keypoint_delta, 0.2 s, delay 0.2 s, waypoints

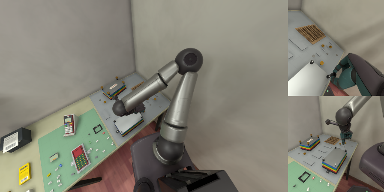R -45 610 328, 1 100 1, 68 -1 73, 3, tips 15 32 124, 16 56 125, 6 45 63, -10 43 56, -22 42 51. Base. Camera 1638, 0 80 61, 100 0 0

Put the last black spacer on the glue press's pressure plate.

R411510406501501502495501496t503513497i502488496m500500500r500500500l501499500 B500500500
